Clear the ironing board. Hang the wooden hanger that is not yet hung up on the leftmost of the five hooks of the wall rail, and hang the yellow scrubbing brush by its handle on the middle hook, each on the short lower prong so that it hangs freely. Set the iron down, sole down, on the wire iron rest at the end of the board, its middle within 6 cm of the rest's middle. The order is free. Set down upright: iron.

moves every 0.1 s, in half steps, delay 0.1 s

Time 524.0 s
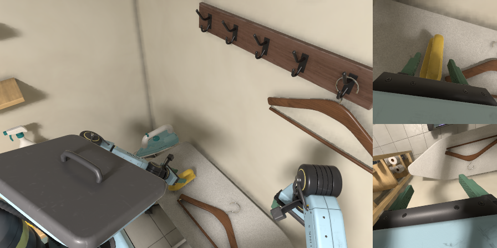C542 R571664332501600500441500580110e558644266 L493769453556572541560500420065e396693437

L505514504e500522494
Le499508497
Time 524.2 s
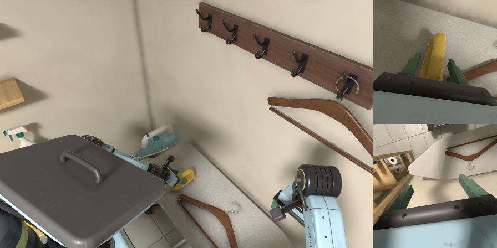C542 R571664331501600500441500580110e558644266 L493772454556572541560500420065e396697436

hold
L498500499500500500460
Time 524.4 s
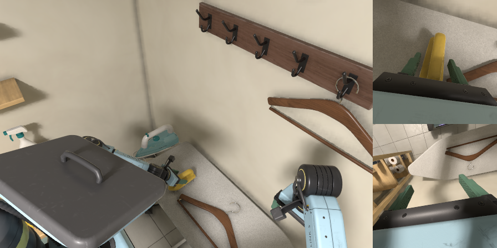C542 R571664332501600500441500580110e558644266 L494772454556572541560500420065e396698435

L500500500500500500460
L500500500500500500460
